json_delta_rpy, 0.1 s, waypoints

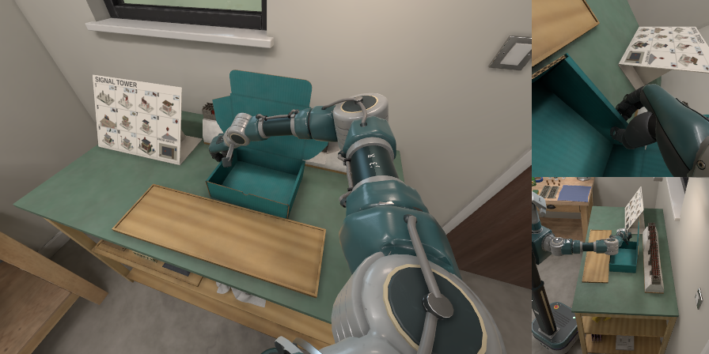R 666 -353 71, 18 -29 -94, 86 50 1, 11, tips 15 33 125, 23 60 124, 6 58 126, -10 42 56, -23 41 51. Base. Head -42 46. Camera 114 -59 608, 52 -46 -72, -67 -74 0

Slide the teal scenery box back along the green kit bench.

{"arm": {"position": {"x": 0.1, "y": 0.1, "z": -0.1}, "grip": 0.30, "thumb": {"thumb_x": 0.0, "thumb_y": -8.0, "thumb_z": 0.0}, "index": {"index_x": 0.0, "index_y": 10.0, "index_z": 1.0}, "middle": {"middle_x": 0.0, "middle_y": 11.0, "middle_z": -1.0}, "ring": {"ring_x": 0.0, "ring_y": -1.1, "ring_z": 3.2}, "little": {"little_x": 1.0, "little_y": -2.0, "little_z": 5.0}}, "base": {"forward": 0.4, "left": 0.3, "turn_left": 0.0}, "head": {"pan": 0.6, "tilt": -0.1}}
